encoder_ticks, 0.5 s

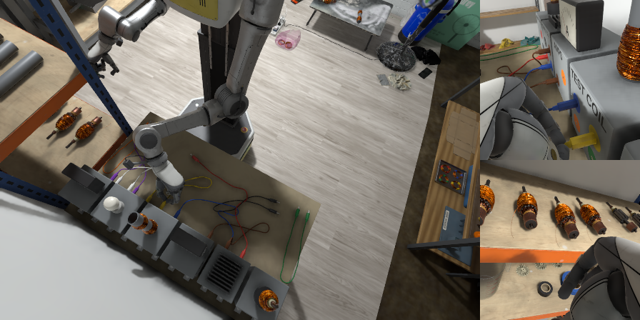R joints -34 11 -12 134 -12 -65 49, 327 -330 847, 12 17 -98, 82 -57 0, 13, tips 16 30 122, 18 72 124, 7 47 80, -11 44 71. L joints 22 4 -27 81 -33 -96 128, 654 221 871, 49 1 -87, 4 -100 1, 0, tips 19 -44 121, 20 -58 122, 7 -47 73, -11 -44 65. Torso joints 841. Base. Camera 739 484 1720, -38 -13 -92, -49 87 8
1659,2177,1915,3573,1907,1314,2603,13,16,30,122,18,72,124,7,47,80,-11,44,71,2294,2090,1746,2973,1678,953,3510,0,19,-44,121,20,-58,122,7,-47,73,-11,-44,65,841,0,0,2048

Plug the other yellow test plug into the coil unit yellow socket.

1662,2177,1914,3571,1907,1311,2603,14,17,29,122,18,72,124,7,47,79,-11,44,70,2313,2089,1753,2942,1686,966,3514,0,21,-61,114,22,-43,114,7,-48,71,-11,-45,63,840,0,0,2048
